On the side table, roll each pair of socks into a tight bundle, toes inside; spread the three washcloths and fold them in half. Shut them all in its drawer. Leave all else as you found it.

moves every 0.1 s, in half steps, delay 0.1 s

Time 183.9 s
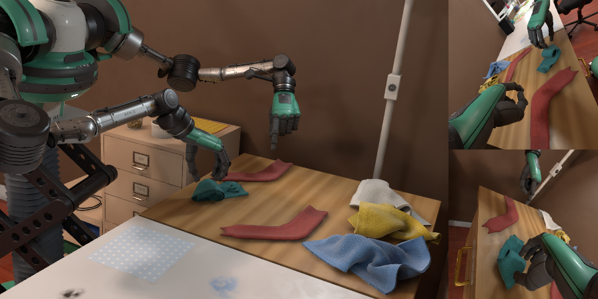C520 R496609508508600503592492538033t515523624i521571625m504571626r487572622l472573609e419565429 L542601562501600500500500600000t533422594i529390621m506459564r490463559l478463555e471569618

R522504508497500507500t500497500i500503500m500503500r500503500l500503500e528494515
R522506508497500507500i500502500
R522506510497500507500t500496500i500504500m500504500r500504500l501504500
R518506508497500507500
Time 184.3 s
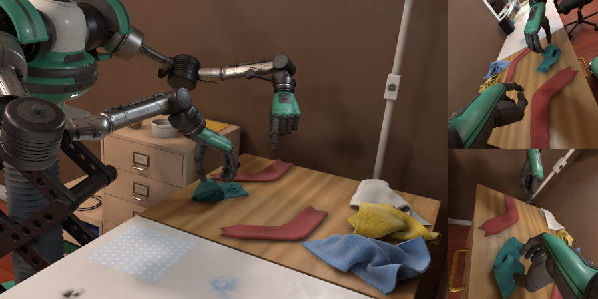C520 R500610510503600502593496538038t515520624i521573625m504574626r487574622l472576609e423564432 L542602562501600500500500600000t533422594i529390621m506459564r490463559l478463555e471569618

R511508506
R502514502
R500516500
R498516500
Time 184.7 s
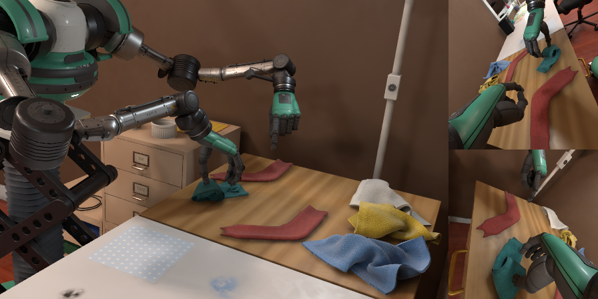C520 R502613511501600501593499538043t514518624i521576625m504576626r487577622l473579609e426565435 L542602562501600500500500600000t533422594i529390621m506459564r490463559l478463555e471569618

R498516500
R500516500t501502500i500497500m500497500r500497500l500498500
R500510498501500496500t501506499i500498499m500498499r500494500l500494500
R496504499502500491500t500503500i500498500m500497500r500497499l500499500
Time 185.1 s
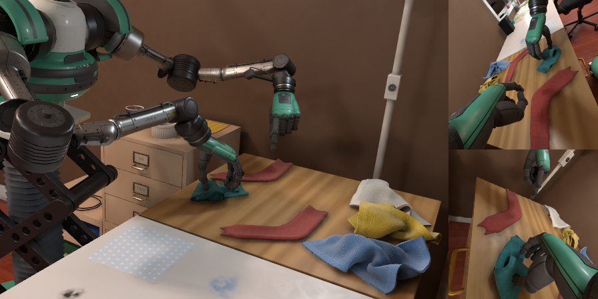C520 R502616511502600501593498538039t515520624i521574625m504574625r487574622l473576609e425567435 L542602562501600500500500600000t533422594i529390621m506459564r490463559l478463555e471569618

R496502499504500491500t500501500m500499500r500495499l500496500
R496502501504500491500t500504500i500497500m500498500l500496500
R498502498504500489500t500504500i500496500m500495500l500496500
R496502499504500489500t500504500i500495500m500495500r500497500l500496500
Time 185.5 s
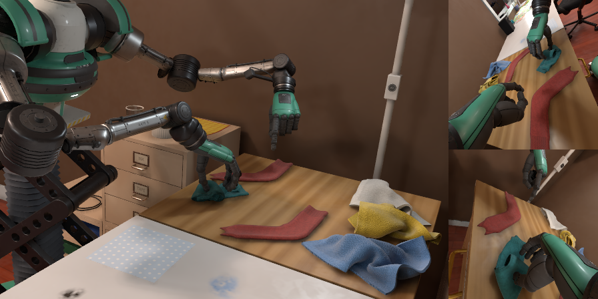C520 R502617511509599504592490537033t515524624i521571625m504571625r487569621l473571609e422568433 L542602562501600500500500600000t533422594i529390621m506459564r490463559l478463555e471569618

R496502499504500491500t500504500i500496500m500495500
R498502498504500491500t500499500i499500500m500499500r500497500l500497500
Rt500505499i500498499m500498499r500496500l500496500
R498500500502500498500t501510498i500495499m500497499r500496500l500496500
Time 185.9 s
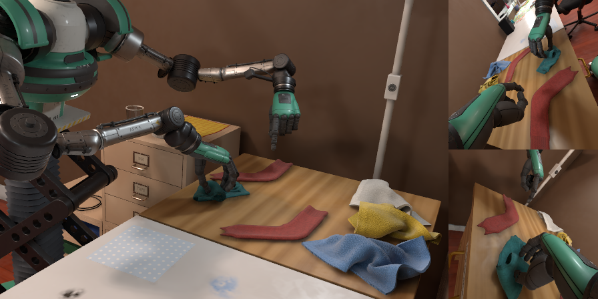C520 R502617510515599506591483537027t515526624i521569625m504567625r487566621l473568610e419570432 L542602562501600500500500600000t533422594i529390621m506459564r490463559l478463555e471569618

Rt501514497i500493499m500496499
Rt501511497
Ri500496499m500497499r500498500l500498500
Rt500501500i500498500m500498500r500497500l500497500
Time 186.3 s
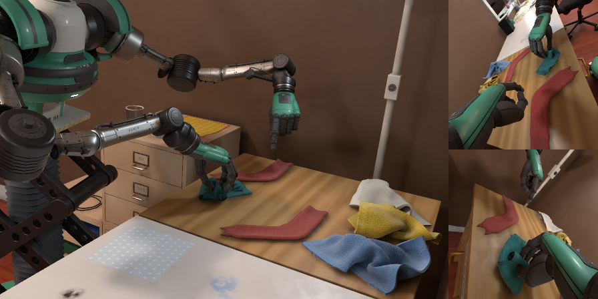C520 R501617510516599506591483537009t516539621i521562624m504563624r487563621l473565609e419570432 L542602562501600500500500600000t533422594i529390621m506459564r490463559l478463555e471569618

Rt500498501i500500501
Rt499497502l500498500
Rt499497501r500498500l500498500
Rt500497501
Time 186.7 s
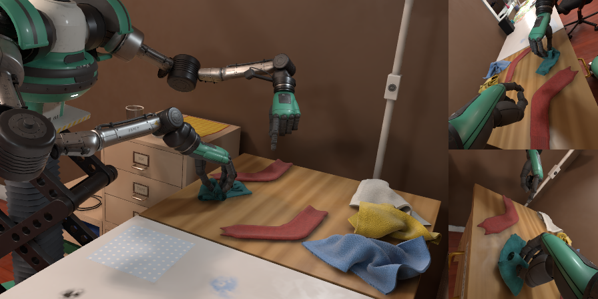C520 R501617510516599506591483537012t515535623i521563625m504562624r487559621l472561609e419570432 L542602562501600500500500600000t533422594i529390621m506459564r490463559l478463555e471569618

Rm500499501r500498500l500498500
R498500502498500502500m500500501r500500501l500499500 L487504497496496501500
R495500507497500507500t500498501r500502500l500503500 L467508490490492500500e472520532
R494498509496500509500t499496501i500502500m500503500r500506500l500507500 L454512487487492497500
R492496510494500511500i500501500m500501500r500505500l500505500 L450512486485490497500
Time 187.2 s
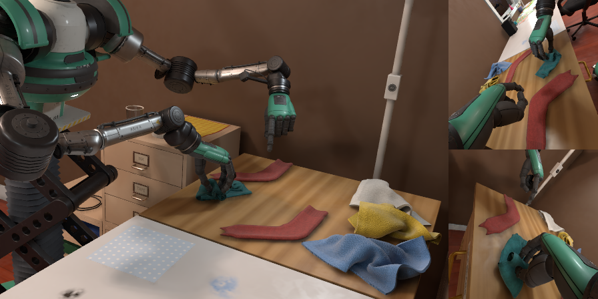C520 R500618512512599505592488537016t515532624i521563625m504563625r487561621l472563610e420569433 L537603560502600495496506600000t532422594i529390621m506459564r490463559l478463555e466572623

R494498509494500511500t500497500i500501500m500502500r500504500l500504500 L448512484485490499500
R494498509496500511500t500499500m501500500r500501500l500501500 L450512484485490499500
R493498508496500511500m501500500 L450514484485490497500
R493498508496500509500m500499500l500499500 L450514486485490497500
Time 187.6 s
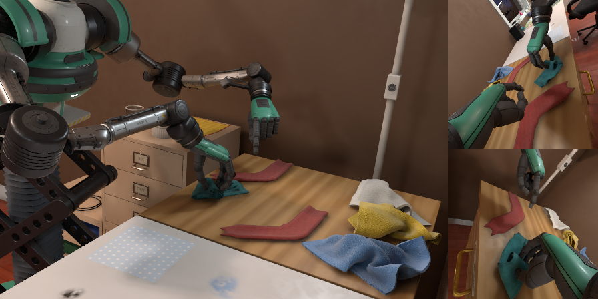C520 R499617513504600502593496537019t515530624i521564625m504564625r487564621l472567610e423569434 L527606557504599486489515598000t533422594i529390621m506459564r490463559l478463555e458577629

R492498510496500509500t500503500i500499500r500496500l500496500 L450512486485490497500
R492498510494500511500t501508498i500497499m499498499r500495500l500495500 L450512486485490499500
R495498507493500516500t501513496i500494498m500497498r500495500l500495500e526486515 L452512486487492499500
R503498504492500520500t501511497m500497499 L459510488489492498500
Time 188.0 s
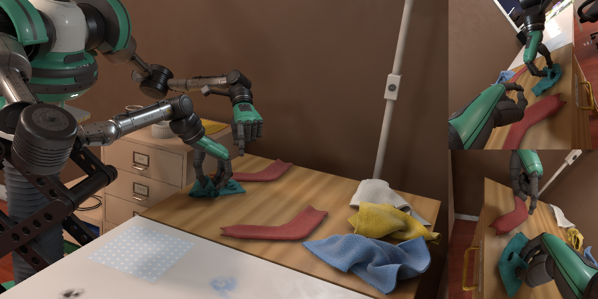C520 R497617515496600498593505538013t516535623i521562625m504562625r487560622l472562610e427568437 L517608553507597476482525595000t533422594i529390621m506459564r490463559l478463555e447581636

R506500501491500524500t500505499 L465510489489492498500
R504500501489500525500i500498500 L465512489489494498500
R504498501489500525500t500501500r500499500l500499500 L465510489489494498500
R504498501489500525500t500499500i500499500 L463508489490494500500
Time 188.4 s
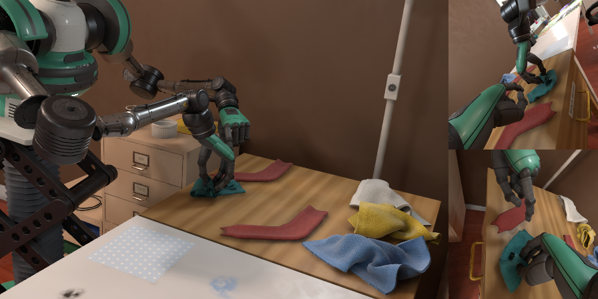C520 R497617515478597491590523537007t515539623i521560624m504561624r487558621l472560610e434565442 L509611550511594469478533592000t532422594i529390621m506459564r490463559l478463555e438583640

R504498501489502525500 L463508489490492500500
R504498501489502525500t500497501i500501501m500501501r500502500l500503500 L463510489491492498500
R506498501489500525500t500495501i500502501m500502501r500505500l500505500 L465510489491494498500
R506500501489500525500t500495501i500502501r500505500l500505500 L465510489489494498500
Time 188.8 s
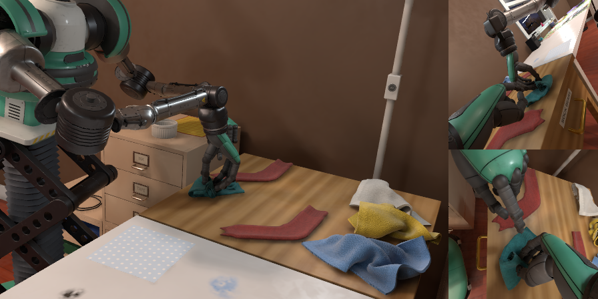C520 R497617515460590484584543533010t515535623i521561625m504561625r487559621l472561610e440563449 L501612548514592463473539588000t532422594i529390621m506459564r490463559l478463555e430584643

R504500501489500525500 L465510489489492498500
R504500501489500525500 L463508489489492498500
R504500501489500525500 L463508489489494498500
R504500501489500525500 L465510489491494498500
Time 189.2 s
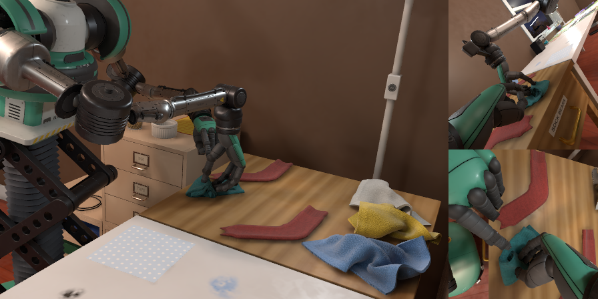C520 R498616515442578477572563529016t515531624i521562625m504562625r487563622l472565610e448560461 L493615545517588456469547583000t532422594i529390621m506459564r490463559l478463555e419585644

R502500502492500518500 L474506491494494499500
hold
L498500498
hold
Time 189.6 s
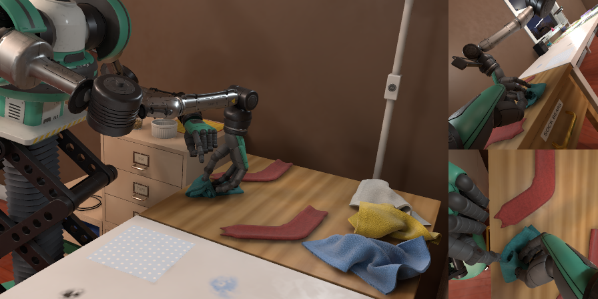C520 R498616516435572474567570527016t515531624i521562625m504562625r487563622l472565610e450559466 L490615544519587454467550580000t533422594i529390621m506459564r490463559l478463555e415585644

hold
L502502491
L504508479
L506512472
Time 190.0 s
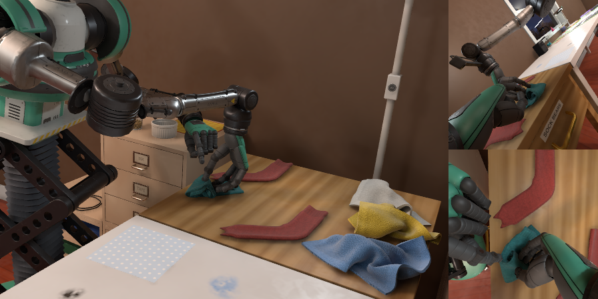C520 R498616515436572474567569527016t515531624i521562625m504562625r487563622l472565610e450559466 L490616542519587454467550580000t532422594i529390621m506459564r490463559l478463555e415586644

R500500500 L508512470
L508512470
L508512470500500498500
L506512478
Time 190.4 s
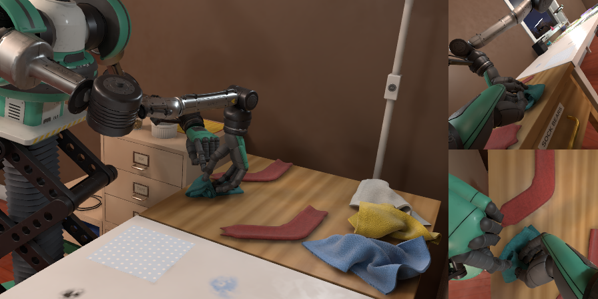C520 R498616515436572474567569527016t515531624i521562625m504562625r487563622l472565610e450559466 L492619536519587454467550580000t533422594i529390621m506459564r490463559l478463555e418590638

L502512489
L502514498
L500514500
L500514500
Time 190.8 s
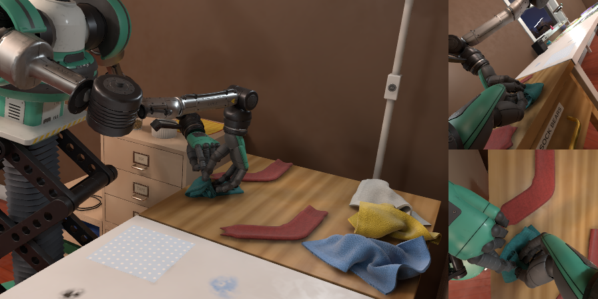C520 R498616515436572474567569527016t515531624i521562625m504562625r487563622l472565610e450559466 L492622534519587454467550580000t532422594i529390621m506459564r490463559l478463555e419592636

L500514498
L500510498
hold
hold
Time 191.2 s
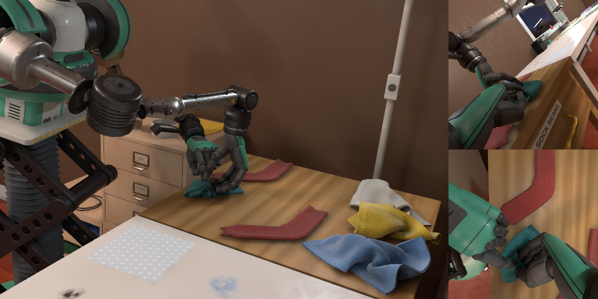C520 R498616515436572474567569527016t515531624i521562626m504562625r487563622l472565610e450559466 L492625534519587454467550580000t533422594i529390621m506459564r490463559l478463555e419593635

Rt500499500i500501500m500501500r500501500l501501500
R500498500501500496500t500498500i500502500m500502500r500502500l501502500
R498496500504500491500t500497500i500503500m500503500r500503500l500503500
R498494500506500491500t500496500i500503500m500504500r500503500l500503500
R498494498504500491500
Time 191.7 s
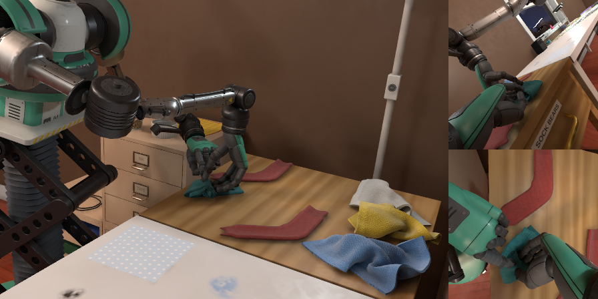C520 R498616516439576476570565528022t515529624i521565626m504565625r487566622l472568610e448560463 L492625534519587454467550580000t533422594i529390621m506459564r490463559l478463555e418593635

R498496500504500489500t500496500i500503500m500503500r500503500l500503500
R500496500504500489500m500502500r500503500l500503500
R498496500504500491500t500496500i500504500m500504500r500504500l500504500
R498496498504500491500m500503500
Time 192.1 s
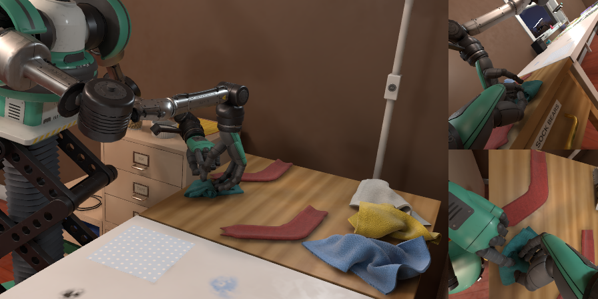C520 R498615516445580477575560530028t515525624i521568626m504568625r487569622l472571610e447560460 L492625534519587454467550580000t532422594i529390621m506459564r490463559l478463555e418593635

R498496498504500491500t500496500i500504500m500504500r500504500l500504500
R498496500506500489500
R496496501507500484500t500496500i500504500m500504500r500504500l500504500e486500470
R493496495507500482500r500502500
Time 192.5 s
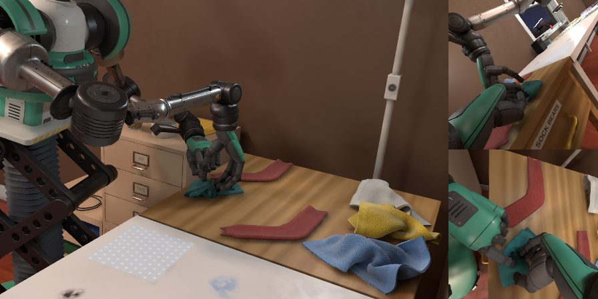C520 R498615516452585480579552532036t515521624i521572626m504573625r487573622l472575610e445561456 L492625534519587454467550580000t533422594i529390621m506459564r490463559l478463555e418593635

R489496494508500482500t500495501i500504500m500504500r500504500l500505500
R489498496508500482500t500498501i500502500m500502500r500502500l500502500
R489498496508500480500t500495500i500505500m500504500r500505500l500504500
R489498496508500480500t500499500i500502500m500502500r500502500l500501500
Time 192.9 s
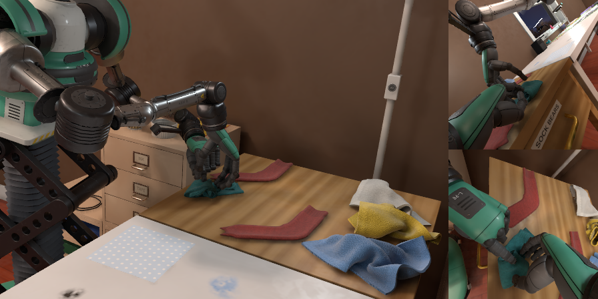C520 R497614515465592485586538534045t515517625i521576626m504577625r487577622l472579610e440562448 L492625534519587454467550580000t533422594i529390621m506459564r490463559l478463555e418593635

R489496496510500480500t500495500i500505500m500505500r500505500l500505500
R489498496510500481500t500498500i500502500m500502500r500502500l500502499
R489498496508498482500t501495500i500505500m500505500r500505500l500505499
R489500498508498482500t501498500i500502500m500502500r500502500l500502500
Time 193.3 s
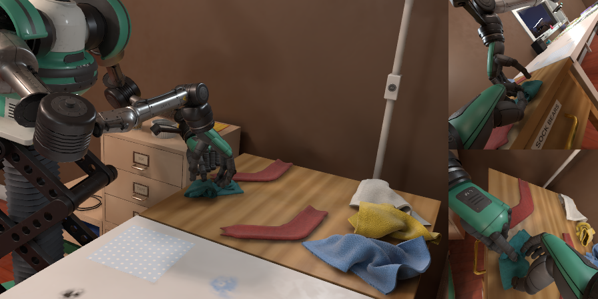C520 R495614514481598492591521537054t515513625i521581626m504581625r487582622l472584609e432564440 L492625534519587454467550580000t533422594i529390621m506459564r490463559l478463555e418593635

R489502496507500482500t500495500i500505500m500505500r500505500l501503501
R489504494507502484500t500498500i500502500m500502500r500502500l500502500
R487506495507500484500t500494500i500505500m500505500r500505500l500504499
R487508495507500484500t500497500i500502500m500502500r500502500l500502499
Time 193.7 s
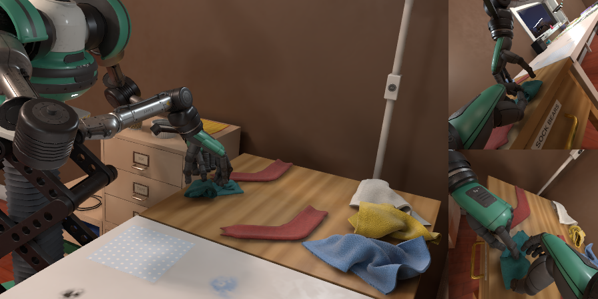C520 R493614513492600497593509537061t515509625i521585626m504585625r487586622l473587610e428566436 L492625534519587454467550580000t533422594i529390621m506459564r490463559l478463555e418593635

R487508497505500487500t500495500i500505500m500505500r500505500l500507498
R487506497505500487500l499506498
R489506496507500484500t500495500i500505500m500505500r500505500l499507498
R489508494507500484500
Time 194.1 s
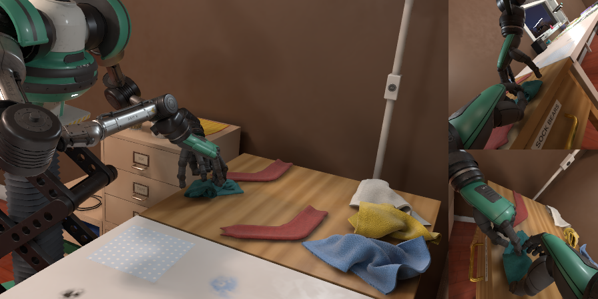C520 R491616513503600501593497537071t515504625i521590626m504590625r487591622l473590609e421568432 L492625534519587454467550580000t532422594i529390621m506459564r490463559l478463555e418593635

R491508496507500486500
R494506499505500487500l500502499
R496508499505500487500
R496508499505500487500m500501500
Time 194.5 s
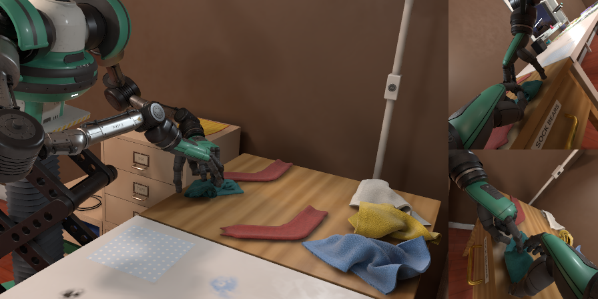C520 R490618512515599506591484537077t515501625i521593626m504593625r487593622l472595607e413570429 L492625534519587454467550580000t532422594i529390621m506459564r490463559l478463555e418593635

R498508498505500487500
R498508498505500487500l500499500e480504494
R496504501504500491500
Rl500501500
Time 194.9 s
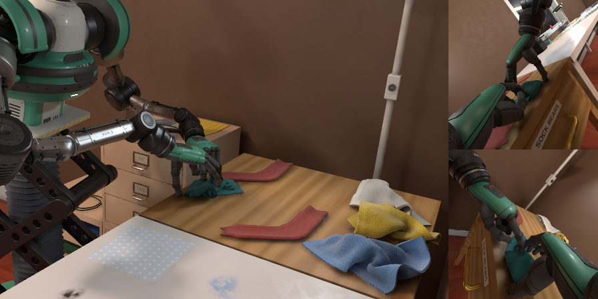C520 R489619512524597509590474536077t514501625i521593626m504593625r487593622l472594607e409571428 L492625534519587454467550580000t533422594i529390621m506459564r490463559l478463555e418593635

Rl500501500
Rt502499500
Rt502501500i500499500m500498500r500498500l500498501
R504504499t501502500m500499500r500495500l500495502
R506504501t501507500i499497500m500498500
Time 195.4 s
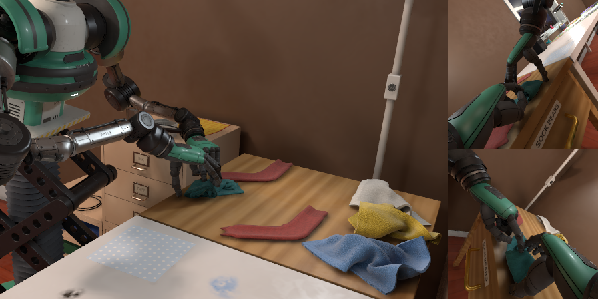C520 R489619512524597509590474536077t514501625i521593626m504593625r487593622l472595607e409571428 L492625534519587454467550580000t533422594i529390621m506459564r490463559l478463555e418593635

R506504501t501513501i499494501m500497500r500496500
R506504501t501511501i500495500l500498501
R506502501502500498500t501512500i500494500m500495500r500497500l500497500
R506502501t501510499i500494499m500495499r500497500l500496500
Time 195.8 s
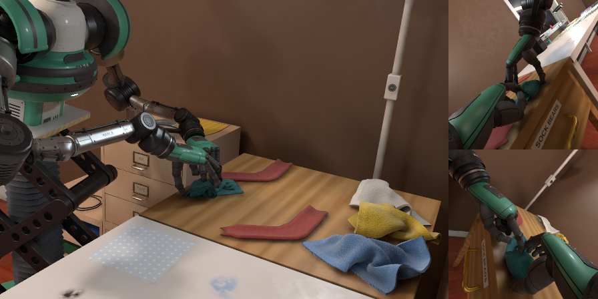C520 R490619512524597509590474536064t515510625i521587626m504590625r487588622l472590609e410571428 L492625534519587454467550580000t532422594i529390621m506459564r490463559l478463555e418593635

R506500501t501510498i500493499m500494499r500495500l500496500
R507498503t500510498i500491499m500492499r500492500l500495499
R507496503t500508498i500492499m500492500r500491500l499495498
R507498503t500507499i500493499m500492500r500492500l500494498
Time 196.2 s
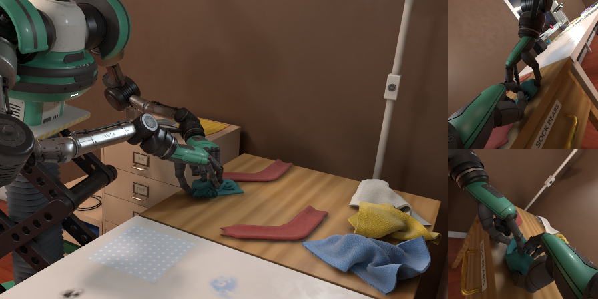C520 R492619513525596510589473536044t516522623i521579625m504583624r487582622l473581611e410572429 L492625534519587454467550580000t533422594i529390621m506459564r490463559l478463555e418593635

R505498503t500503500i500495500m500494500r500493500l500495499
R505498503m500496500r500494500l500495500
R504498501t500499501m500497501r500495500l500496500
R504498501i500498500m500497500r500496500l500496500
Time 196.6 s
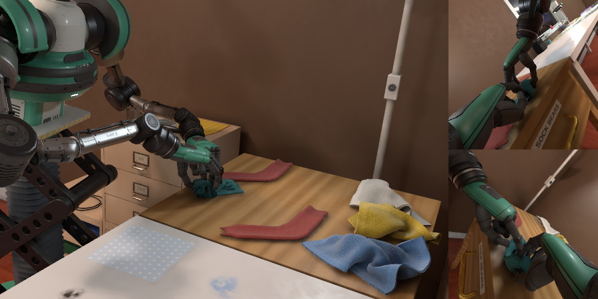C520 R493619513525596510589473536031t516527623i521572625m504574624r487571622l473573609e412572429 L492625534519587454467550580000t532422594i529390621m506459564r490463559l478463555e418593635

R505498503i500498500m500497500
R505498503t500503500i500497500m500497500r500497500l500497500
R505498503t500508499i500495500m500496500
R504498501t500510498i500494499r500498500l500498500
